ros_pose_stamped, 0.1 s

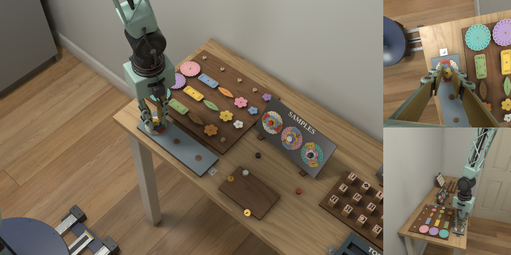R 621 -245 52, 0 0 -100, 95 -31 0, 28. Base. Camera 75 -903 1185, 43 40 -81, 67 -74 -1
pose: {position: {x: 0.6211, y: -0.2448, z: 0.0525}, orientation: {x: -0.811, y: -0.585, z: -0.001, w: 0.001}}
gripper: {position: 0.0281}
base: {forward: 0.0000, left: 0.0000, turn_left: 0.000}

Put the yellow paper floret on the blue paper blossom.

pose: {position: {x: 0.6218, y: -0.2442, z: 0.0505}, orientation: {x: -0.811, y: -0.585, z: -0.002, w: 0.001}}
gripper: {position: 0.0245}
base: {forward: -0.0001, left: 0.0000, turn_left: 0.000}
